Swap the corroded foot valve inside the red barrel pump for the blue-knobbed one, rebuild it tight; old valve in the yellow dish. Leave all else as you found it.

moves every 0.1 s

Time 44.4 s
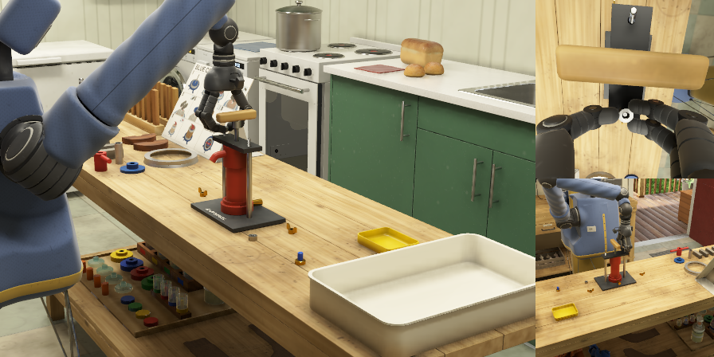C516 R468623807500600500416500446011t500481658i515514660m485515660e477512698

R496483503
R493489507
R484499516e495498517
R474510525e497502529
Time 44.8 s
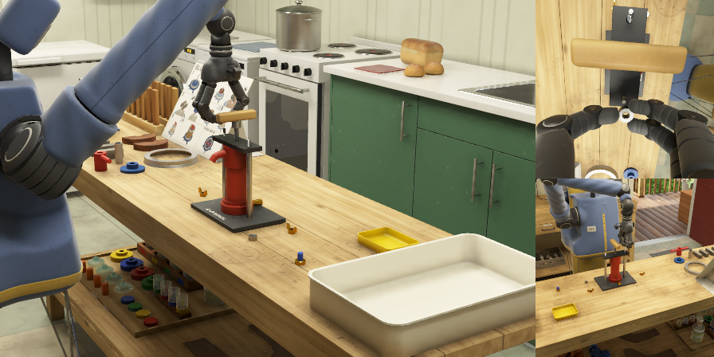C516 R464618810500600500416500446011t500481658i515514660m485515660e475510701

R467521532e500509539
R464529535e502515544
R465534535e503518545
R466537533e503520545
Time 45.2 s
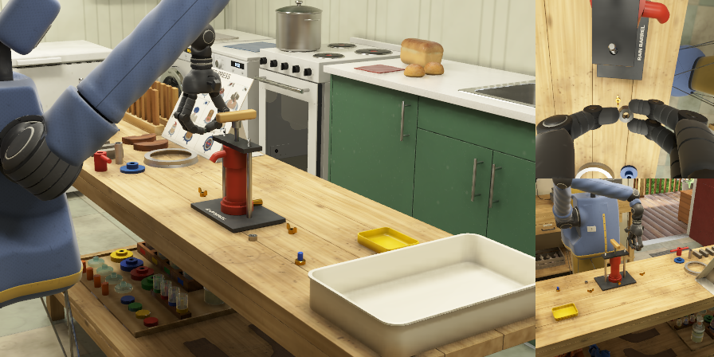C516 R450630824500600499416500446011t500481658i515514660m485515660e474515720

R468540531e503523545
R469542529e503526544
R472545527e503528543
R475549524e503530541
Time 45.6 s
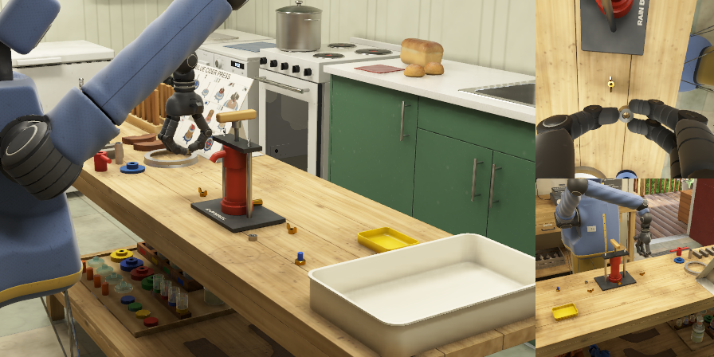C516 R437649837500600499416500446011t500481658i515514660m485515660e473524740

R480552520e504533538
R484553515e505534533
R491546509
R495536504
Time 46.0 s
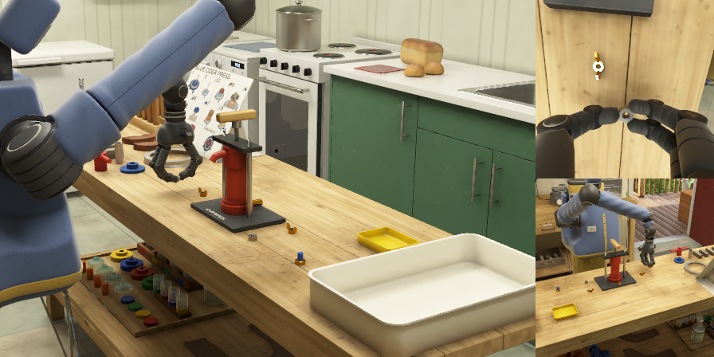C516 R430671844500600499416500446011t500481658i515514660m485515660e474538755

R498524500
R499514499
R500505500
Rt500502499i500497498
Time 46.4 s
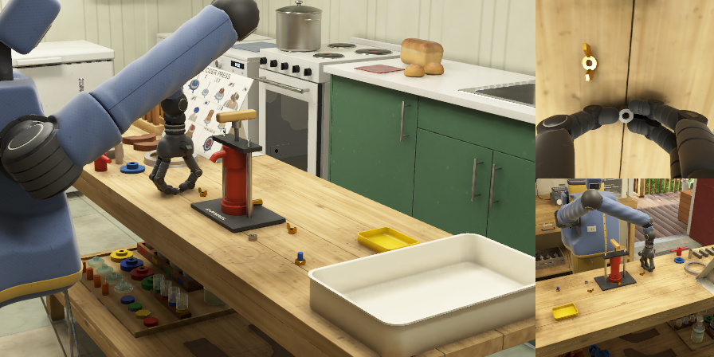C516 R430678844500600500416500446011t500481658i515514660m485515660e476543758

hold
R499500500
Rt500502500
R499500500500501500500t500501500i500499500m500499500
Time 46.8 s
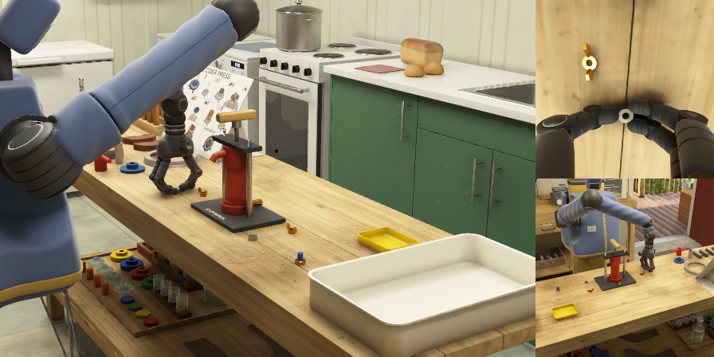C516 R430678844500600500416500446011t500481658i515514660m485515660e476543757

Rt500499500i500501500m500501500
Rt500498500i500503500m500503500
Rt500496500i500504500m500504500
Rt500495500i500505500m500505500
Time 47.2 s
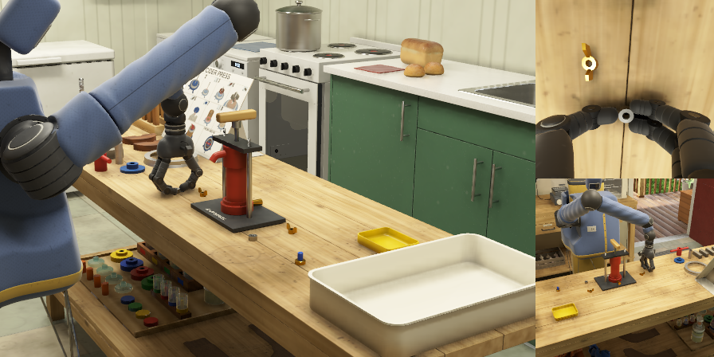C516 R430679844500600500415500447016t500478658i515517659m485517659e476543757

R499497500t500487500i500515500m500515500
R499487500t500485501i500517500m500516500
R499475500500501500500t500491501i500512500m500511500e495485492
R500459499500506500500t500499501i500503501m500503501e493477486
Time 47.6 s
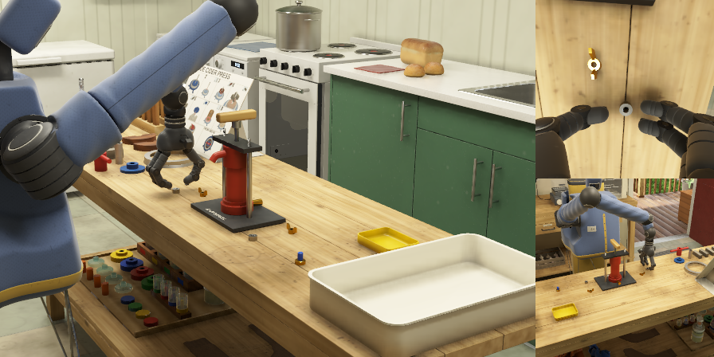C516 R430671844500600500414500448044t500465659i515532660m485532659e475539755

R502446497500513499500t500503500e494474480
R505440494500519500500e496474475
R508440490499522500500i500499500m500499500
R512441486499525500500
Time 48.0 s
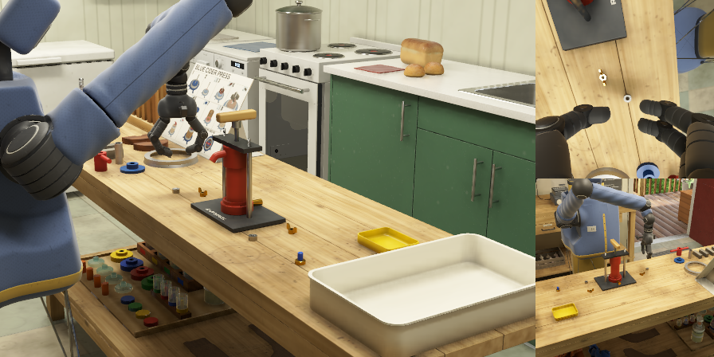C516 R433646840500600501403500475040t500468658i515530660m485531660e473527744

R515442483499528500500
R519445479499530500500e501480465
R522448475499530500500e501481462
R525452471499530500500e504485460
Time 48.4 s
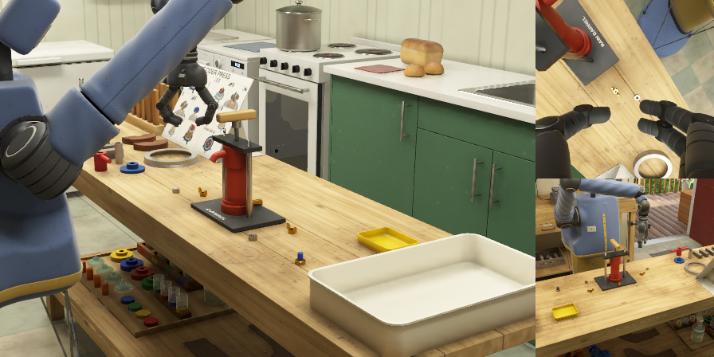C516 R442623830500600501402500519040t500468658i515530660m485531660e474519728

R529457468499531500500e503485459
R531462466499530500500e493477456
R532467464499529500500e491478455
R534471462499527499500e483474453
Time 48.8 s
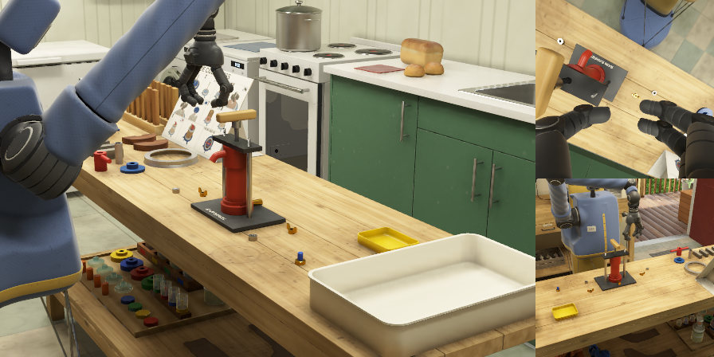C516 R456607815500600501420499559040t500468658i515530660m485531660e473510708

R537476459499525499500e478472453
R536482458499522500500e488484456
R535489460499519500500e495493460
R529498469499514499500e493494472
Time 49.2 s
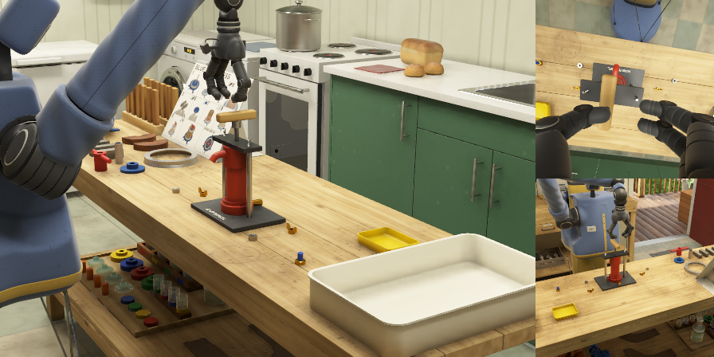C516 R473601798499600501442499582040t500468658i515530660m485531660e468503688

R518504480499508499500e496496483
R507504491e500500493
R501501498500501499500e501501498
hold
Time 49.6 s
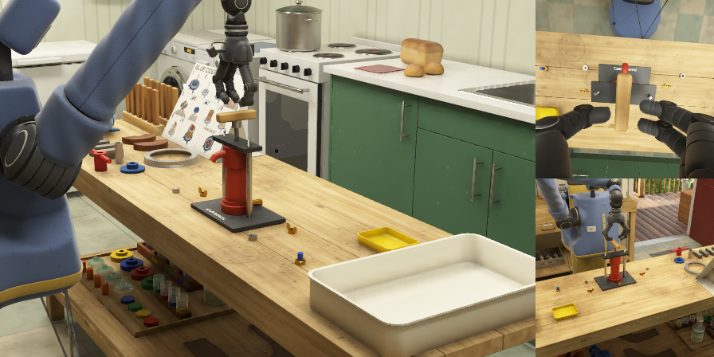C516 R476603794500600500447500585040t500468658i515530660m485531660e467502683

hold
R498508499
R498518498
R498522498
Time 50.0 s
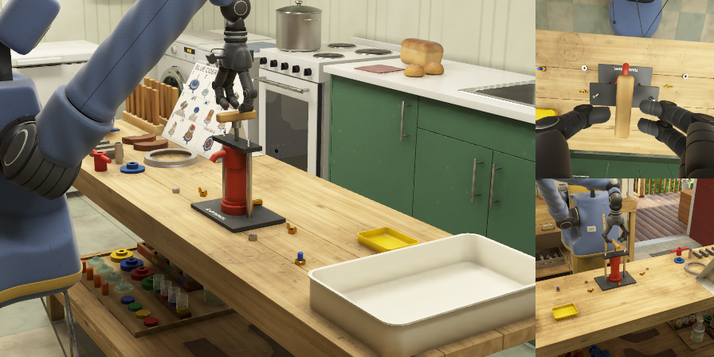C516 R476608793500600500446500584040t500468658i515530660m485531660e469503682

R498519500
R498510501
R498503500
R498499500
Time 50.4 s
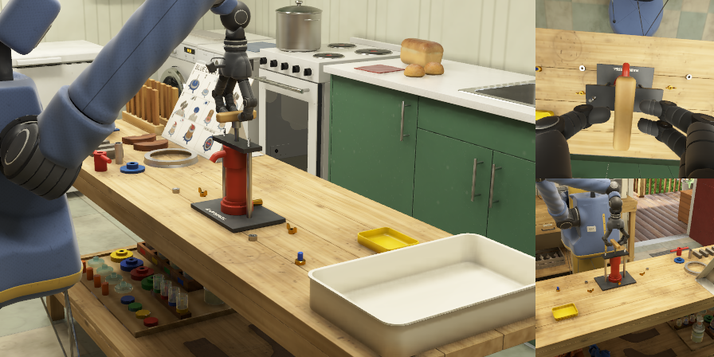C516 R476612793500600500446500584040t500468658i515530660m485531660e472506683

hold
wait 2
Rt500505500i500495500m500495500
hold
Ri500495500m500495500
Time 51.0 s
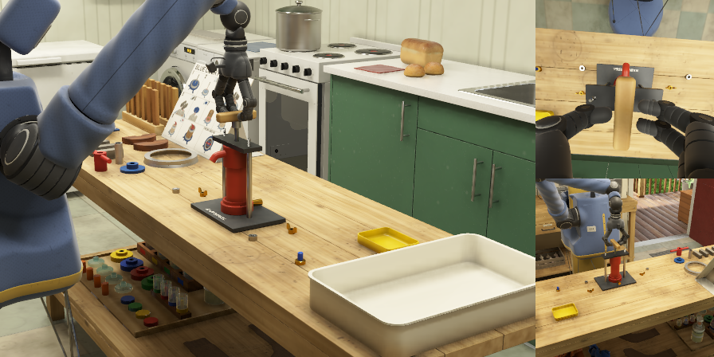C516 R476612793500600500446500584033t500471659i515527660m485527660e472506683

Rt500503500i500495500m500495500
Ri500495500m500495500
Rt500502500i500495500m500495500
Rt500503500i500495500m500495500
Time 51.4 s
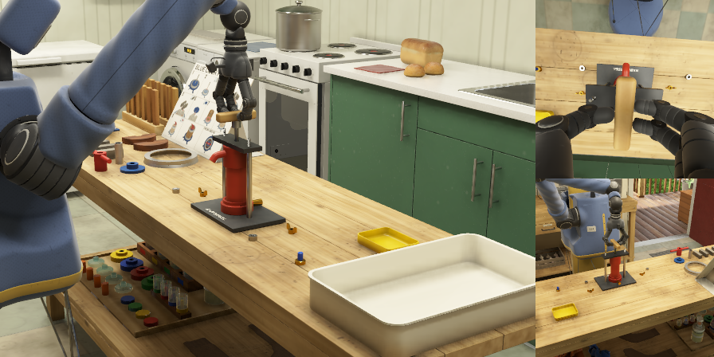C516 R476612793500600500446500584025t500474659i515522660m485522660e472506683

Rt500504500i500495500m500495500
Rt500499500i500499500m500499500
Rt500505497i500495497m500496497
Rt500512493i500490494m500491494
Rt500517491i500487493m500487493
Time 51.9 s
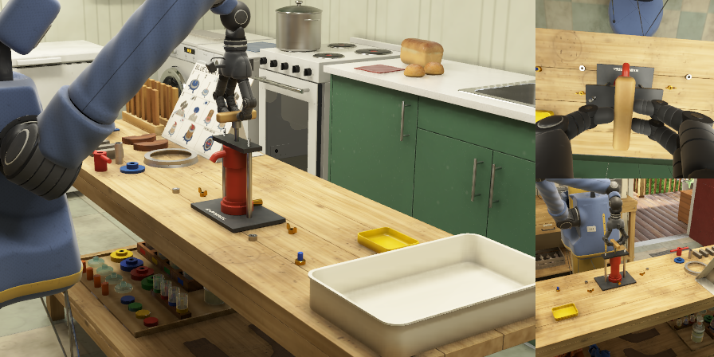C516 R476612793500600500446500584021t500475658i515519660m485519659e472506683

R499495500m500488494
R499488500t500516492i500486494m500487494e494495500
R498479501e489491499
R497470501e486488499
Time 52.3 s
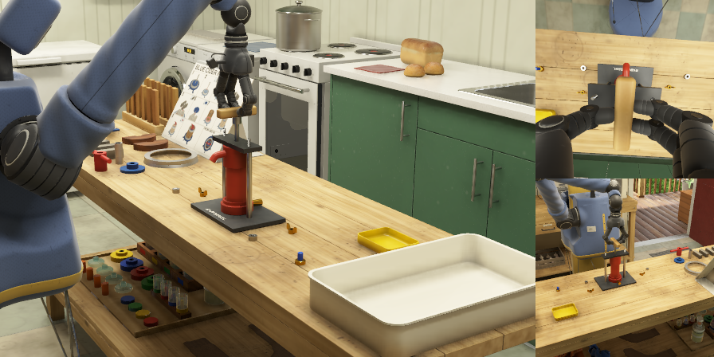C516 R476608793500600500446500584020t500477658i515519660m485519659e469504682

R498462500e484486499
R499458500e481485500
R499461501e481486502
R498468501e484488503
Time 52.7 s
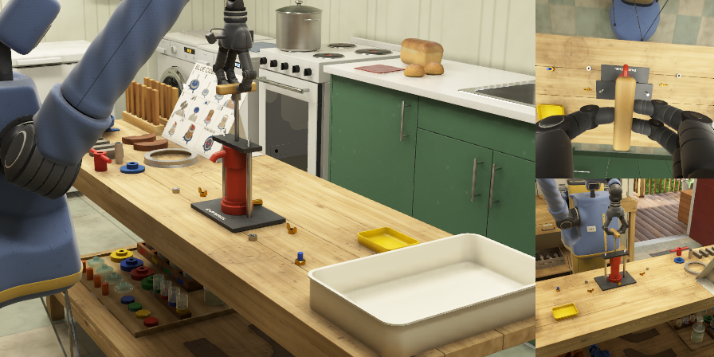C516 R476592793500600500446500584020t500477658i515519660m485519659e461497681

R498472501499501500500e485490503
R499472501e485490504
R499471501500500500500e484489504
R499469501e483489504
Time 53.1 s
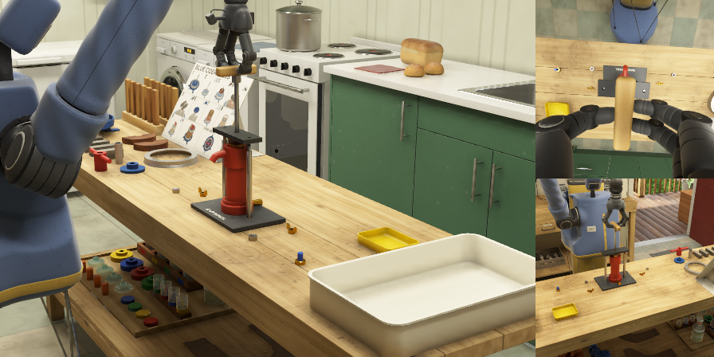C516 R476581793500600500447500585020t500477658i515519660m485519660e455493682

R502473502e485491508
R509481506e485491513
R518491511e484491518
R526500514e491496523
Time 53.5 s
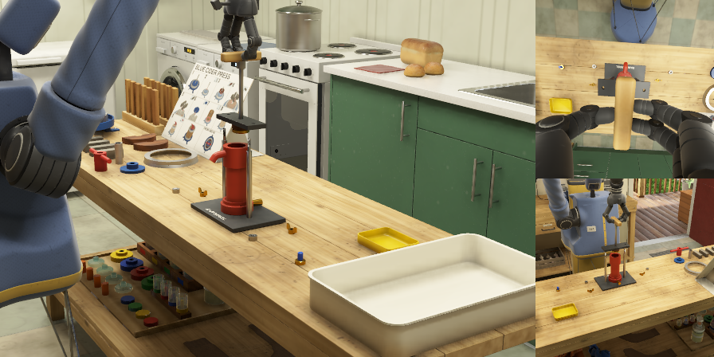C516 R481574795500600500447500585020t500477658i515519660m485519660e448489687

R532508517e505504525
R536516518e515511526
R536523518e523516525
R534527518e529521523
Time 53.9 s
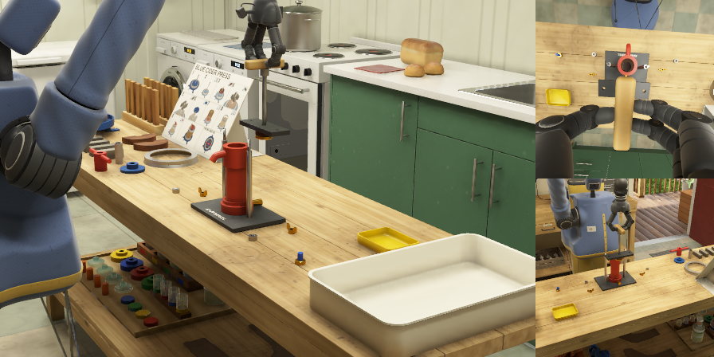C516 R496582803499600500447500585020t500477658i515519660m485519660e452493698

R531530517e529522521
R528533515e526522519
R525535514e526522517
R523537512e526523515
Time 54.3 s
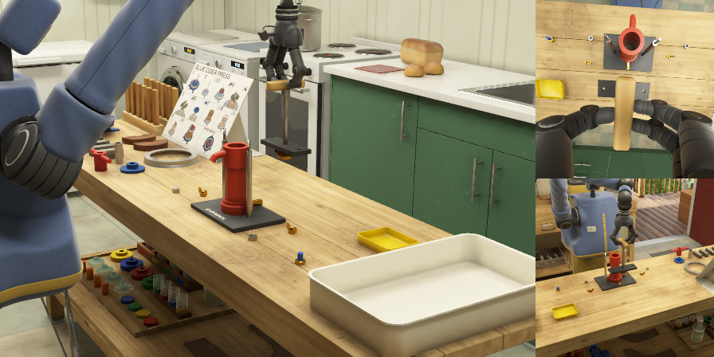C516 R509597810499600500447500585020t500477658i515519660m485519660e463502706

R520541510e526524513
R516543509e526525510
R511543507e525524508
R506541505e523523505
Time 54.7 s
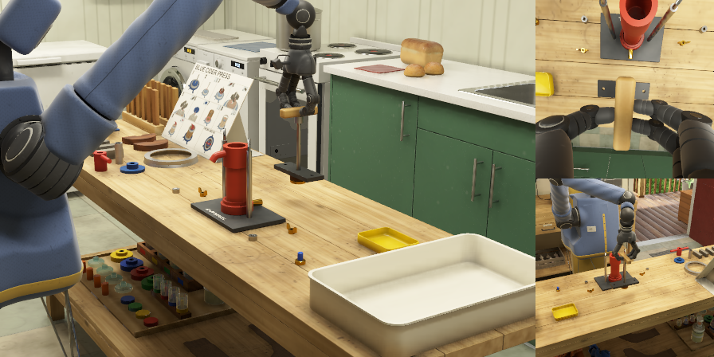C516 R518616814499600500447500585020t500477658i515519660m485519660e473511711

R503535502e523523502
R501527501e521522500
R499518500
R497511501
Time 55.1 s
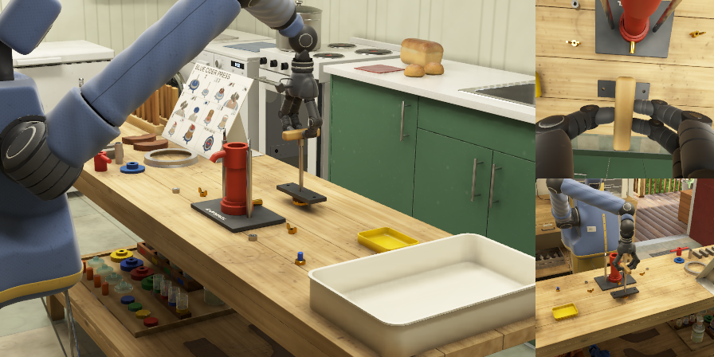C516 R519630815500600500447500585020t500477658i515519660m485519660e481519711

R498503501
hold
R499499500
hold
hold
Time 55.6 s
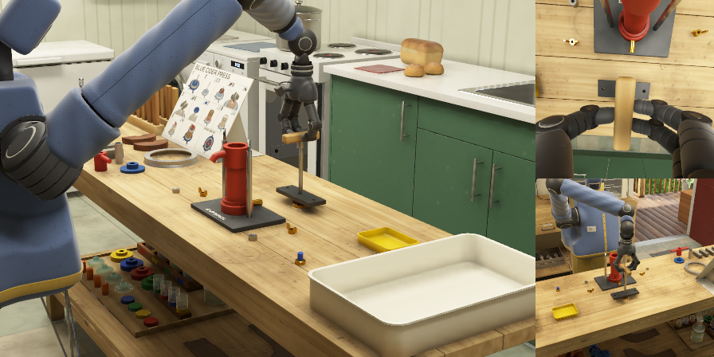C516 R519631815500600500447500585020t500477658i515519660m485519660e482520711

R498501500t500513496i500491497m500492499
Rt500498510i500505511m500506512
Rt500470522i500537522m500538522
Rt500441519i500560519m500555519
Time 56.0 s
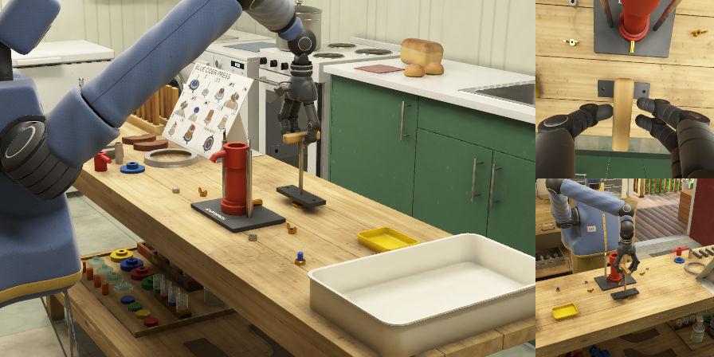C516 R519632815500600500447500585054t500462675i515538678m485539678e482520711

Rt500439508i500562506m500557507
Rt500461498
Rt500483497
Rt500493498i500506498m500510497
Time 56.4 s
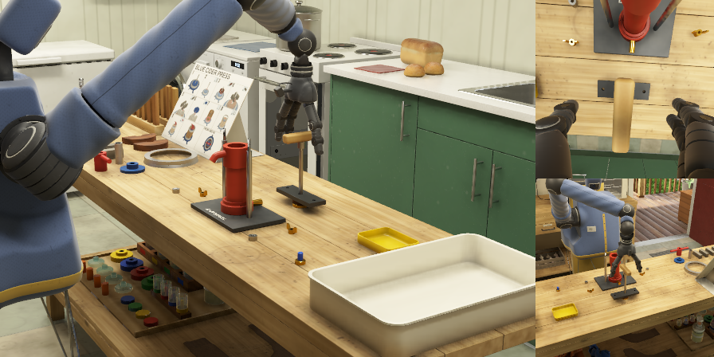C516 R519632815500600500447500585152t500410677i515589679m485585680e482520711

hold
Rt500497499
R499493500t500508500i500492500m500492500
R498483500500499500500t500512500i500488500m500488500
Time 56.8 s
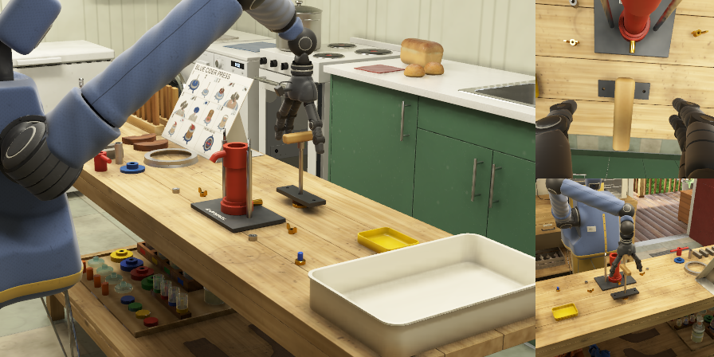C516 R519630815500600500447500585150t500412677i515585679m485585679e482520711

R491472497500493500500t500512500i500489500m500488500
R480465492499485500500t500509499i500490499m500490499e480477492
R469464486499479500500t500507500i500489500m500489500e476472485
R462468482500474500500t500506500i500489500m500489500e477473478
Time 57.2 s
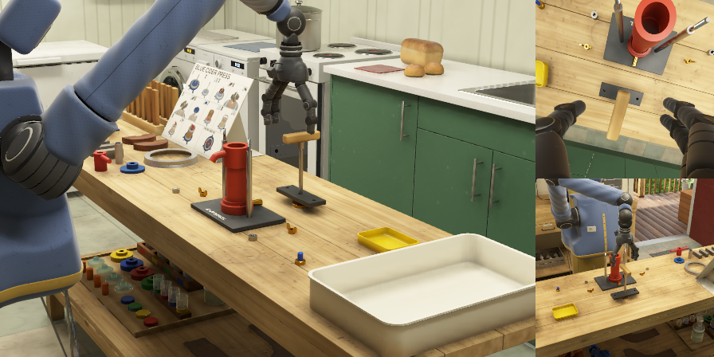C516 R509616810500600500428500569123t500425677i515571678m485570678e474510706

R459474480500471500500t500506500i500488500m500488500e479477475
R456480479500470501500t500507500i500489500m500488500e480479475
R453488479499472501500t500508500i500489500m500488500e487486473
R449495476499475501500t500508500i500490500m500495500e501498469
